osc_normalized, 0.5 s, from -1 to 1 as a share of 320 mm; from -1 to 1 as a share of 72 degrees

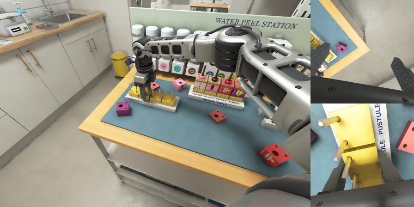R 569 -146 54, 0 0 -100, 76 -65 0, 51. L 335 68 440, 0 0 -100, 0 100 0, 110. Base. Head -20 45. Camera 117 -28 445, 67 -24 -71, -34 -94 0

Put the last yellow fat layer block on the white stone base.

[0.001, -0.002, -0.018, 0.000, 0.000, 0.000, 0.25, 0.000, 0.000, 0.000, 0.000, 0.000, 0.000, -1.00, 0.000, 0.000, 0.000, 0.000, 0.000]
